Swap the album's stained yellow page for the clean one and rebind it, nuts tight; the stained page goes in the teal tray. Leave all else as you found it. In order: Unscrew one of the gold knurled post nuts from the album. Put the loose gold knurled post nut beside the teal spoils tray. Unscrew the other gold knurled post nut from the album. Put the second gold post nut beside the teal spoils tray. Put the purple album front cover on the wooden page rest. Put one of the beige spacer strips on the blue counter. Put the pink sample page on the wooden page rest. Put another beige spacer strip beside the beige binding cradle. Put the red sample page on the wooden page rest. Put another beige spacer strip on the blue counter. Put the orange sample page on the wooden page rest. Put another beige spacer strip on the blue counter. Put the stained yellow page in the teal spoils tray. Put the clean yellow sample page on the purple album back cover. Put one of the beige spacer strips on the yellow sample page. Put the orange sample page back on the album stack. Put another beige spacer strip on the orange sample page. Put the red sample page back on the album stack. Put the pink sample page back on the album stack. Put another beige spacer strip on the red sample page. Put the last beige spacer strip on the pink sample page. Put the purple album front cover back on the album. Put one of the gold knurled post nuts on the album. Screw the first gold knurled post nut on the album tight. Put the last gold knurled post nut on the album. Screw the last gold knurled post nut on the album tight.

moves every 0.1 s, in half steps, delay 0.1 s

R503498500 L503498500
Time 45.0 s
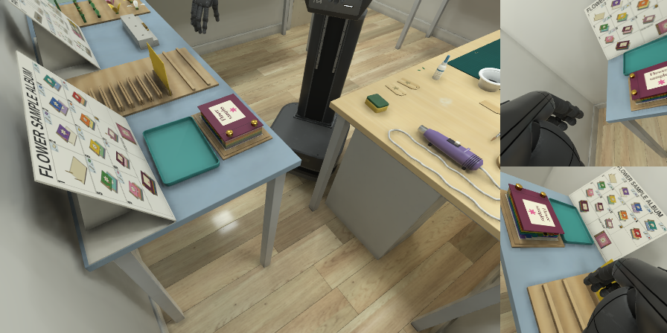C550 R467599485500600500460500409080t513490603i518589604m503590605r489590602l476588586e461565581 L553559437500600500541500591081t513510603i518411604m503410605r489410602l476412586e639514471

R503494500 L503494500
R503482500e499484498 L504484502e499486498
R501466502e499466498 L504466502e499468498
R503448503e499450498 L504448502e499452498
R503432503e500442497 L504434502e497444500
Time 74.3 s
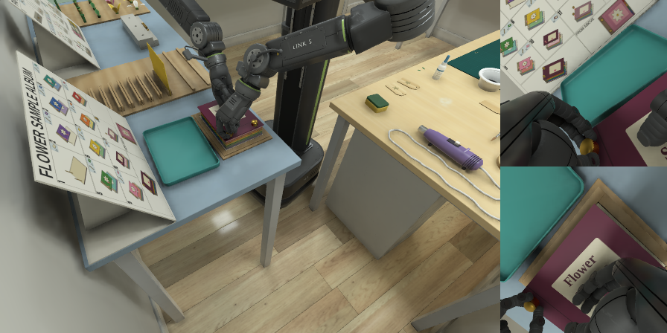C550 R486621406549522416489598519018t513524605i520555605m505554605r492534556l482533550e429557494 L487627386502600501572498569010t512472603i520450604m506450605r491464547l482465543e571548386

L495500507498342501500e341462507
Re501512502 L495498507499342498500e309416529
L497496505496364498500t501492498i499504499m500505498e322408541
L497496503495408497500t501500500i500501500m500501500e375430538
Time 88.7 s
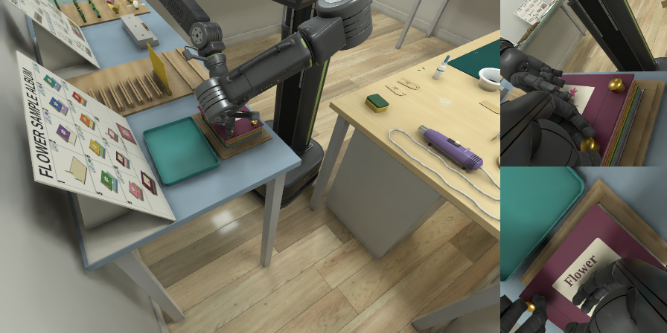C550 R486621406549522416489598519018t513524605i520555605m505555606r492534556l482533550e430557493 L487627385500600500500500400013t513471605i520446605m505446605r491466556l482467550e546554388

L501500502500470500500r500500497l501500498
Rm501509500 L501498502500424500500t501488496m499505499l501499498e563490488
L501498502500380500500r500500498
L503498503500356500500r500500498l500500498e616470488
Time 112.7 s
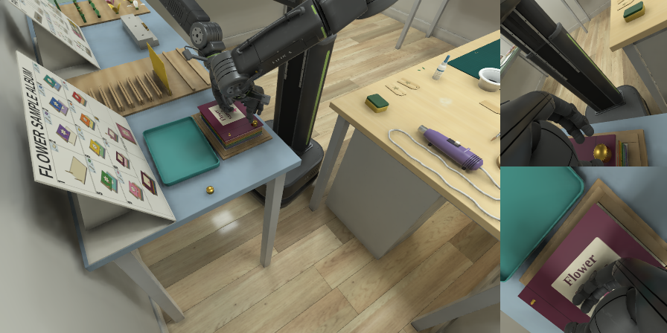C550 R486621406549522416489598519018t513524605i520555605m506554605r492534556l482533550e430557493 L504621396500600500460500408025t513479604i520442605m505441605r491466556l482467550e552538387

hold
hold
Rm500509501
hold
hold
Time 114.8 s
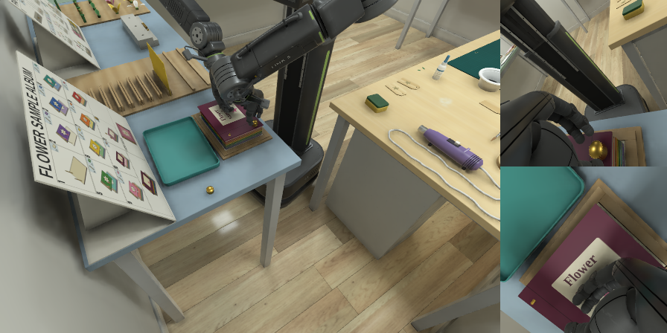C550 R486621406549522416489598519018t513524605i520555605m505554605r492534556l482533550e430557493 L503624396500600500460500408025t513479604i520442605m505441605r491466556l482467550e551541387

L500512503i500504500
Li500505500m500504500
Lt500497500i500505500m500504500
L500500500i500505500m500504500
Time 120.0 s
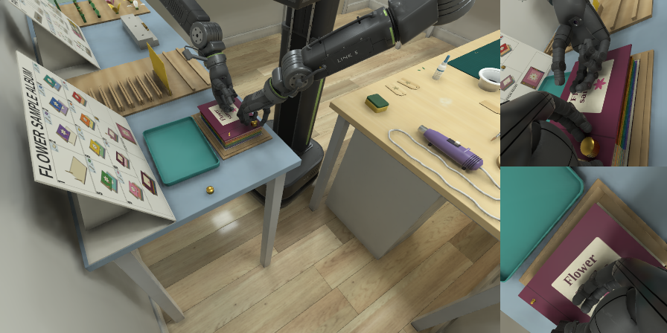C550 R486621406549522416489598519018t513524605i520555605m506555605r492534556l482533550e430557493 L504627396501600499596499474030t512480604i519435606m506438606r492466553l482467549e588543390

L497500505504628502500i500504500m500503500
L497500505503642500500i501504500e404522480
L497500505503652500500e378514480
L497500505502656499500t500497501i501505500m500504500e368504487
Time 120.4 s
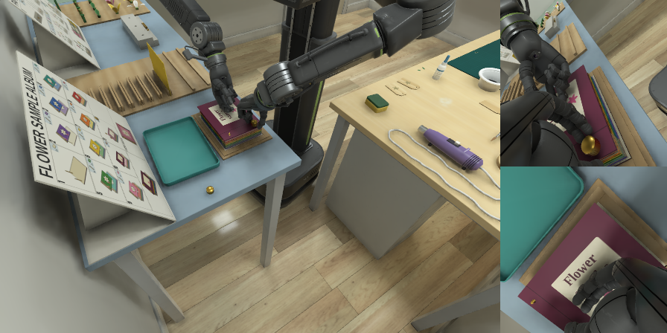C550 R486621406549522416489598519018t513524605i520555605m506555605r492534556l482533550e430557493 L504627395500600499551499414027t513480604i520440606m506441605r492466555l482467550e575549387

L495500504502656499500i500506500m500505500e361490495
L498500504502640496500t500496500i500506500m500506500e372486501
L500498503502596496500t500494500i500506500m500506500
Rm500509501 Lt500494500i500506500m500506500
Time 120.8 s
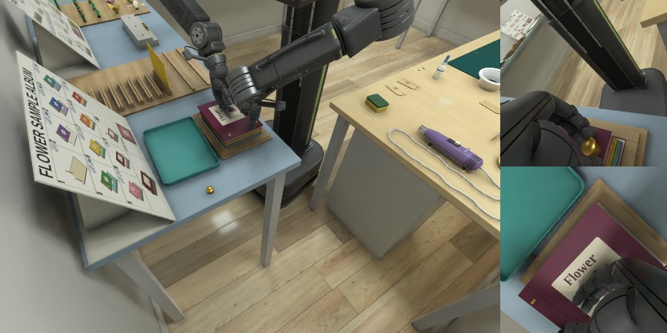C550 R486621406549522416489598519018t513524605i520555605m506554605r492534556l482533550e430557493 L503627396498600500473500404017t513477605i520446606m506447606r492466555l482467550e556547386

L500498500t500495500i500503500m500504500
L500500500t500497499i499504499m500503499
Lt501488495i498508497m499507496r500500499l500500499
Lt502479491i498513495m499511494r500500497l501500498
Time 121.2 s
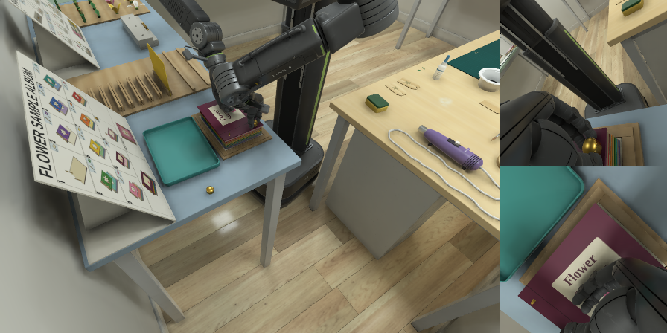C550 R486621406549522416489598519018t513524605i520555605m505554605r492534556l482533550e430557493 L503627396500600501460500408012t513473605i520448606m506449606r492466555l482467550e554547386

Lt502475489i498515494m499513493
L501500502500482500500t502479491i498513495m500511495r500500498l501500498
L501498502500438500500t501482493i498511496m500509496r500500498l500500498e544498496
L503498500500394500500t501484494i497510496m499508496r500500498l500500498
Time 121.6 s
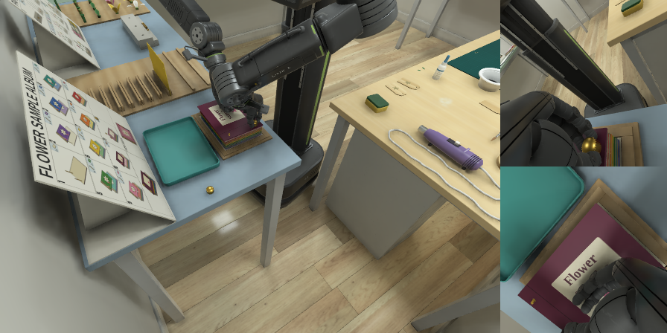C550 R486621406549522416489598519018t513524605i520555605m505554605r492534556l482533550e430557493 L503627396500600500461500408009t513471604i521449605m505451605r492466553l483467548e554547386

L503498500500362500500t501486496i498508498m499507497r500500498l500500498
L503498500500350500500t503484494i498509497r500500498l500500498
L501498502500344500500t504482494i498509497m500508496r500500498
L501498502501350502500t504481493m500509496r500500498l500499498
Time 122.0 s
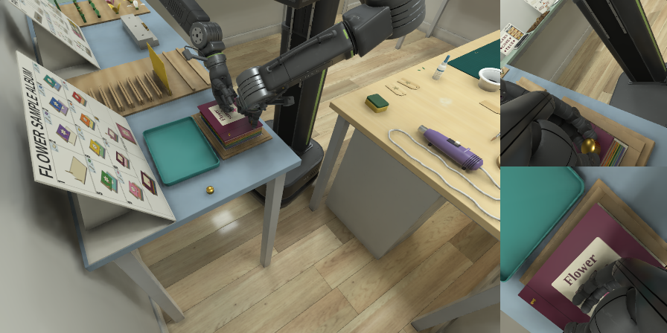C550 R486621406549522416489598519018t513524605i520555605m505555605r492534556l482533550e430557493 L504627396500600499525499403009t511472604i521450605m505451605r492466550l482467546e569547386

L503498503501362502500i497509497
Rm500509500 L503500503500376503500m499509496r499499499e575492520
L501500504500388503500e561498522
L500500506501396504500
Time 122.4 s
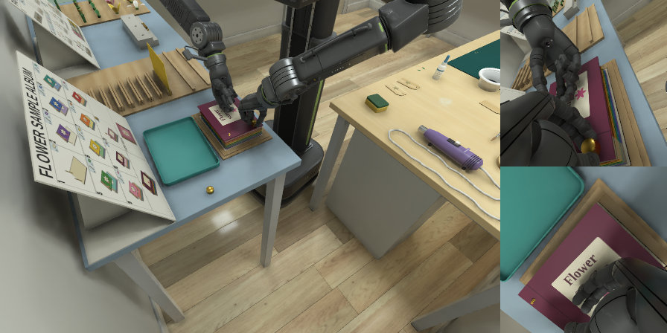C550 R486621406549522416489598519018t513524605i520555605m505554605r492534556l482533550e430557493 L504627396502600499586498449009t511472604i520450606m505450605r492466548l482466544e585546389

L500500506501400504500
L500500506501398504500t505482493i498510496r500499499l500499499
Rm500511502 L500500506500386503500
L498498504498370504500
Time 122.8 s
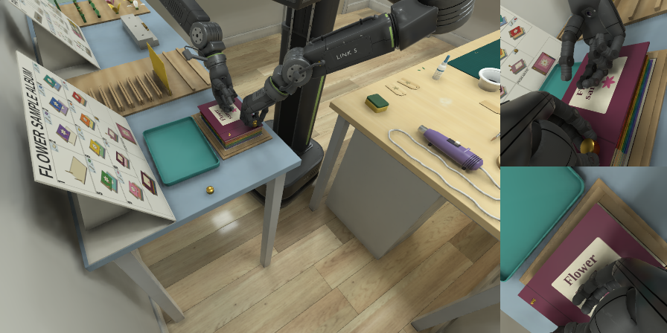C550 R486621406549522416489598519017t513524605i520555605m505553604r492534556l482533550e430557493 L504627396502600500600498503009t511471604i520450605m504450605r491465548l482466543e592548392

Rm500511502 L497498503497356503500
L494498502495352504500
L494498502495370504500e407538477
L492500506498396504500e387490473
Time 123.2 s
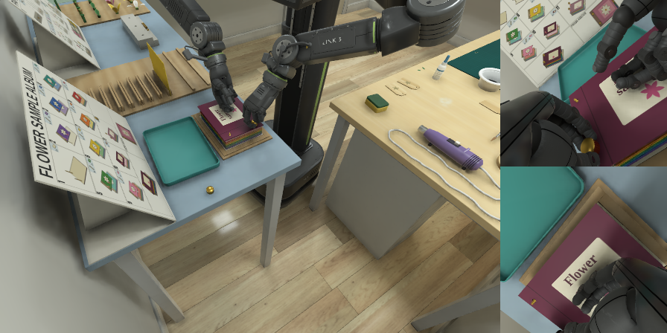C550 R486621406549522416489598519018t513524605i520555605m505554605r492534556l482533550e430557493 L504627396502600501572498569009t512472604i520450605m504451605r491464547l482465543e587554391

L494500508498416501500e359426470
Re500508503 L495498504499426498500t506482493m500508496r500499500e338386480
L497496500497440497500t504492498i499504499m500505499e362394492
Lt501501500i501500500m500502500r500501500
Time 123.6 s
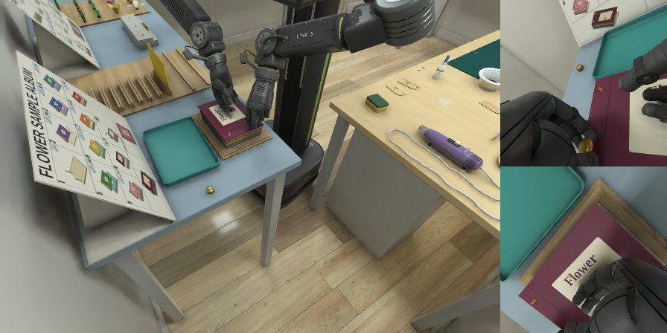C550 R486621406549522416488597519018t513524605i520555605m505555605r492534556l482533550e429556493 L504627397499600502527499596008t511471604i520450605m504449605r491464547l482465543e568548386

L500498497496510498500t501502500i500499500m500501500r500501500
Rm501510502 L500500500499570498500t501502500i500498500m500500499e564498501
L501500502500616500500t501502500i500497500m500499500e637526507
Rm501510501 L503498503500642500500t500503500i500496500m500497500e673544518
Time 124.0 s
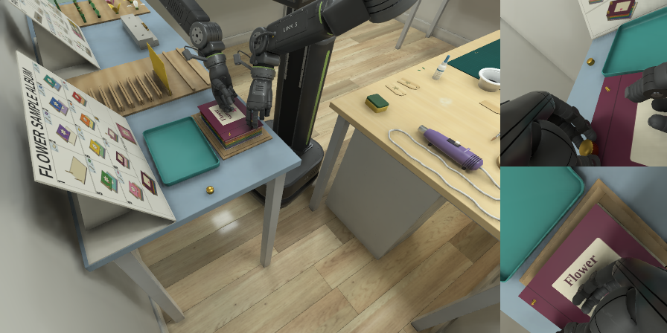C550 R486621406549522416489598519018t513524605i520555605m505555606r492534556l482533550e430557493 L503627396500600501532499595013t511475604i520449605m504448605r492465547l482465543e567541386

Re500512503 L504498502498650501500t501506500i500492500m501493500r500501502l500502502e670550533
Rm501509500 L506500498497650503500t501504500i500492500m501492500r500501505l500501504e630538536
L503498495498638504500i500493500m502493500r500500504l500501503
L500498494500616506500i500495500r500500503
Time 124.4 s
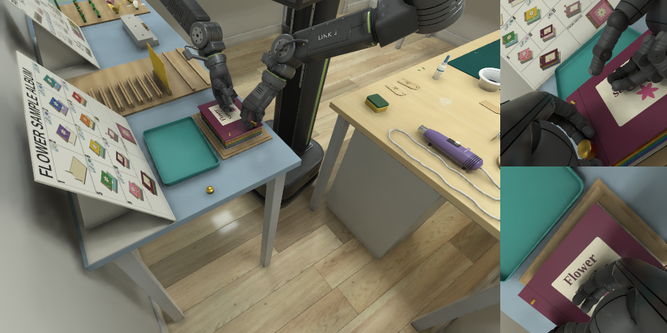C550 R486621406549522416489598519018t513524605i520555605m506555606r492534556l482533550e430557493 L504627397503600502586497551024t512479604i520443605m504443605r492466549l482467545e586546390

Rm500509501e500508503 L496498495501596507500l500500501e489464496
L495498494500584506500i500498501r500500502e475468492
L496498493498582504500i500499501l501500501e484502493
Rm500509501e500508503 L498498494498590501500i500501501m500500501r500500502l501500501e484526493
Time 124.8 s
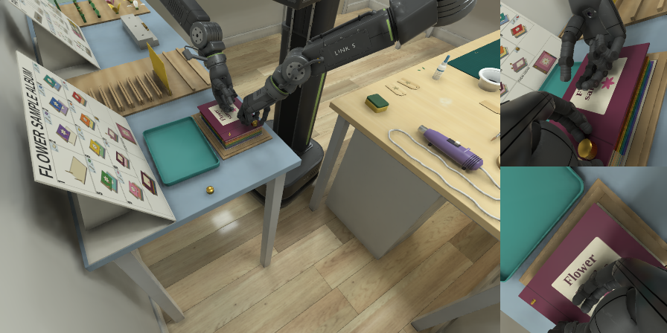C550 R486621406549522416489598519018t513524605i520555605m506555605r492534556l482533550e430556493 L504627397501600501600499493028t512479604i520438605m506439605r492466553l481467547e589542391

Re498516507 L497498500501600502500i500503500m500502500l500500501
L498500504504614502500i500504500l500500501
L497500505504630502500i500504500m499502500r500500501l500500501
L495500504504644502500l500500501e395522479
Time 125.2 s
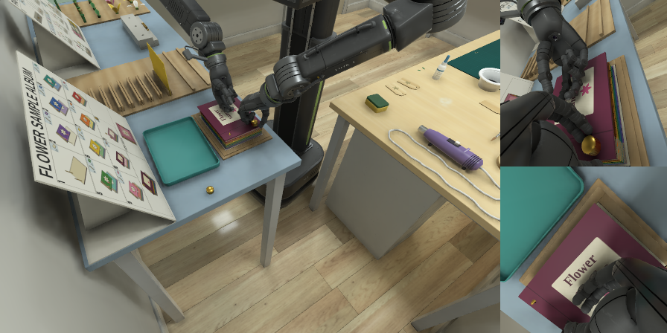C550 R486621406549522416489598519018t513524605i520555605m505554605r492534556l482533550e430557493 L504627395501600499578499438027t512480604i520440605m506440605r492466554l482467548e582547389

L495500504503654500500i501502500l500500501
L495498504503656500500t500496500i500506500m500505500l501500502e366502488
L495498504500658500500i500506500e360488496
L497498503499632498500t500496500i500506500m500505500e375470501
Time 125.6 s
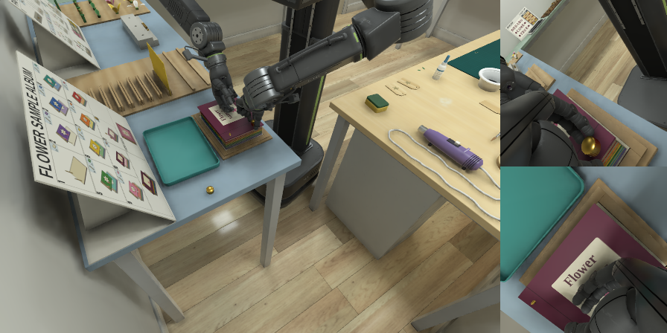C550 R486621406549522416489598519018t513524605i520555605m505554605r492534556l482533550e430557493 L504627396499600500518500402023t512479604i520443606m505442605r492466555l482467549e569549386

L498498501500586497500t500497500i500506500m500505500
L502498499499542496500t500497500i500501499m500505500e450480503
Lt500496500i500501499m500505500
L503500497497480497500t500496500m500505500
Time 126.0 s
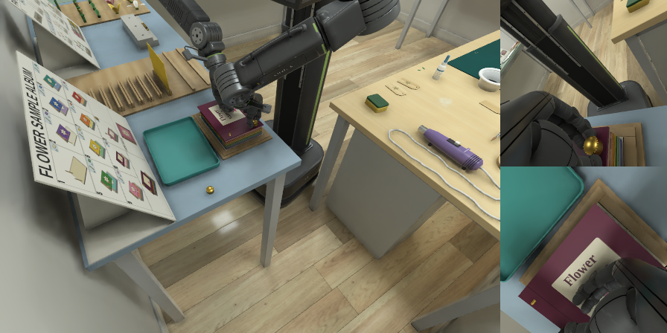C550 R486621406549522416489598519018t513524605i520555605m505554605r492534556l482533550e430557493 L503627396499600501462501408014t512474604i520446606m505449605r492466555l483467550e554546386

L503500500499430498500t500496500m500500499
L503500500499386498500t501495499i499505499m500504498l500500499
L504500502500358500500t502488495i498509497m500507496r500500498l500500498
L506500500500348500500t503482492i498511496m500510495
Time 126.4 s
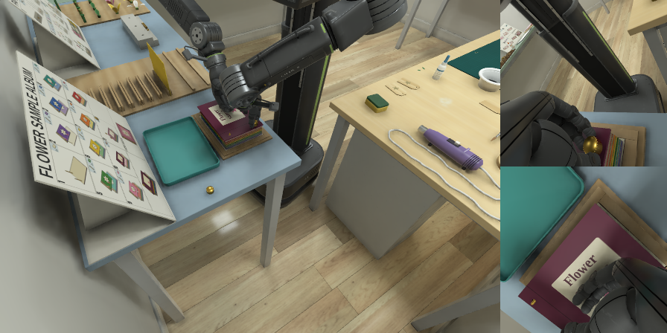C550 R486621406549522416489598519018t513524605i520555605m505554605r492534556l482533550e430557493 L503627396500600500488500401011t511472605i520446606m505450605r492466555l483467550e559545386

L504498502501344502500t504482493r500500498l500500498
L504498502501350502500i499509497m499508496r500500498l500500498e623508524
L503498503501364502500t506483494r500500498
L504498505503378503500r500500498l501500498
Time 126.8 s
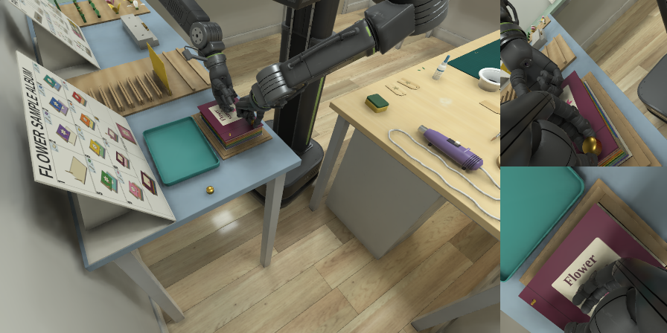C550 R486621406549522416489598519018t513524605i520555605m505554605r492534556l482533550e430557493 L504627395501600498565498424008t510471604i520449605m506452604r492466553l482467548e579546388

Re500510503 L502498506503390503500e558500519
L501498507503396503500t507483493m500507497r500500498l500500498
L499498508503400503500
Rm501510501 L498498510500396503500
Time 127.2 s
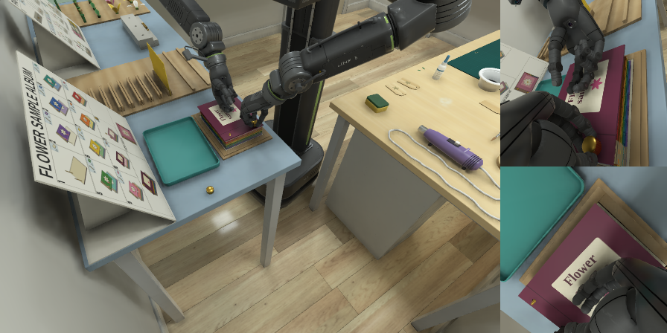C550 R486621406549522416489598519018t513524605i520555605m505554605r492534556l482533550e430557493 L504627395502600500599498485007t510470604i521448605m505453604r492466550l482467545e591547392

L498498510498382504500t508483493r500499498l500499498
L497496508497368503500
L495496507497354505500t505484494
Rm500510501 L492496506497354505500e412544477
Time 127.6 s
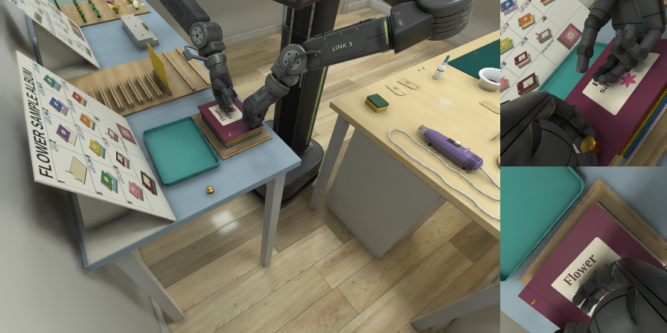C550 R486621406549522416489598519018t513524605i520555605m506554605r492534556l482533550e429557493 L505627396503600501588497548007t510470603i521448605m505453605r492465548l482466543e590552391

L492496506497374505500r499499499l500499499e404532477
L489498509497400503500e378478470
L491498508498418501500e352418471
Rm500510501e500510503 L494496505497428500500t506486495i498507498m500507497e337386481
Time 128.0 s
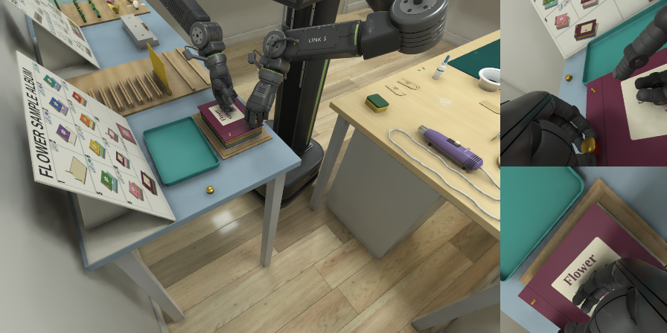C550 R486621406549522416489598519018t513524605i520555605m506554605r492534556l482533550e429557493 L504627396500600501544499590006t508470603i521449604m505452605r491464547l482465542e579555388

L496496501496444498500t504495499i499503500m500504499e367402495
Lt502502501i500499500m500502500
Lm500501500
Lt502502500i500498499m500500499
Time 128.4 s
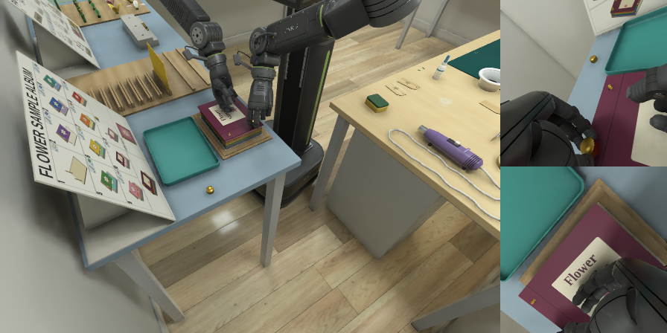C550 R486621406549522416489598519018t513524605i520555605m505555605r492534556l482533550e430557493 L504627397500600500513500599008t506470603i521449605m505450605r491464547l482465542e559540386

L496498501500498500500t502502500i500498500m500499499
Lt502505500i500495500m500496499r500500501l500500501
Lt504508501i500493501m501492500l500501503
Lt504507500i500496500m501491500r500502505
